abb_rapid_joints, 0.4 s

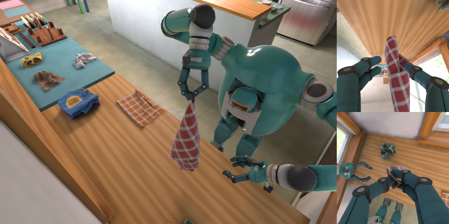R joints 120 53 -61 87 -78 90 -40, 485 -41 1310, 42 29 -86, 33 -93 -16, 0, tips 0 -3 141, 12 5 144, -12 7 145. L joints 67 79 -53 106 -52 55 31, 459 162 1059, 12 -75 -65, 99 5 12, 45, tips 0 32 146, 12 -30 147, -12 -31 147. Torso joints 487. Base. Camera 868 252 1761, -46 -49 -74, -72 69 0
T_ROB_R: MoveAbsJ [119.8,52.9,-61.4,86.9,-77.6,89.7,-40.0], vmax, fine, tool0;
T_ROB_R: g_MoveTo 0.0;
T_ROB_R: Set_thumb [0.0,-2.6,141.3];
T_ROB_R: Set_index [11.5,4.5,144.2];
T_ROB_R: Set_middle [-11.5,6.6,144.6];
T_ROB_L: MoveAbsJ [66.6,78.8,-53.2,105.8,-52.4,55.1,31.1], vmax, fine, tool0;
T_ROB_L: g_MoveTo 45.1;
T_ROB_L: Set_thumb [0.0,31.7,145.6];
T_ROB_L: Set_index [11.5,-30.5,146.9];
T_ROB_L: Set_middle [-11.5,-30.5,146.8];
Set_torso [487.0];
Set_base [0.0,0.0,0.0];

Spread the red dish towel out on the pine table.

T_ROB_R: MoveAbsJ [118.5,52.8,-60.0,86.8,-77.9,90.0,-56.8], vmax, fine, tool0;
T_ROB_R: Set_thumb [0.0,16.7,129.1];
T_ROB_R: Set_index [11.5,-11.1,135.6];
T_ROB_R: Set_middle [-11.5,-11.7,135.4];
T_ROB_L: MoveAbsJ [64.6,79.0,-52.7,104.7,-48.3,54.1,26.5], vmax, fine, tool0;
T_ROB_L: g_MoveTo 45.4;
T_ROB_L: Set_thumb [0.0,31.5,145.6];
T_ROB_L: Set_index [11.5,-30.8,146.9];
T_ROB_L: Set_middle [-11.5,-30.4,146.8];
Set_torso [487.8];
